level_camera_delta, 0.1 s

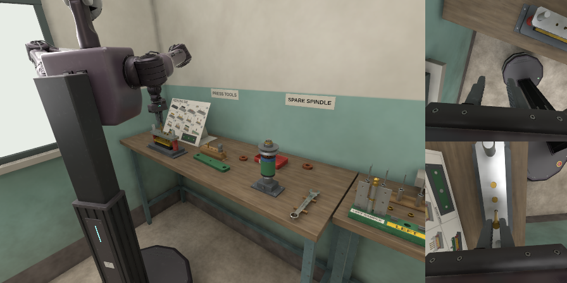R -361 373 1315, 0 100 0, -70 0 -72, 11. L -618 245 1322, 0 100 0, 87 0 -50, 38. Base. Camera 561, -3 37 93, 100 8 0

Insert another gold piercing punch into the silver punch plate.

R500516501500500500489 L500500500 B500500500
